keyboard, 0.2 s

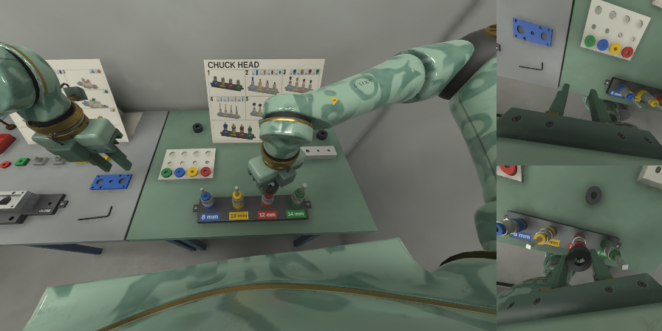R 58 384 192, 0 100 0, 87 0 48, 41. L -312 326 214, 0 100 0, 100 0 6, 37. Base. Camera 543, 0 84 55, 100 0 0

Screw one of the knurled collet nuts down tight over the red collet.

R> d1 f17 s2 x9
